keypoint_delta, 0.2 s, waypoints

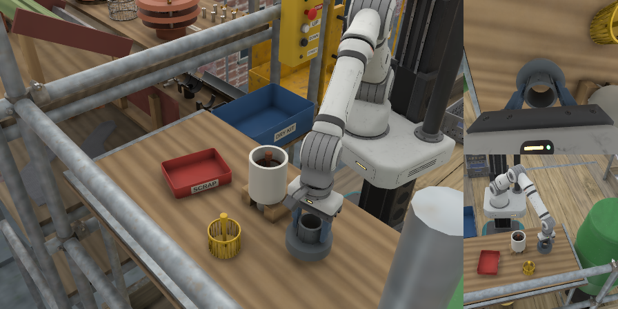R 168 766 713, 0 100 2, -78 -1 62, 60. Camera 866, -1 61 79, 100 1 0

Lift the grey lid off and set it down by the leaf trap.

R500526501494500506508501493
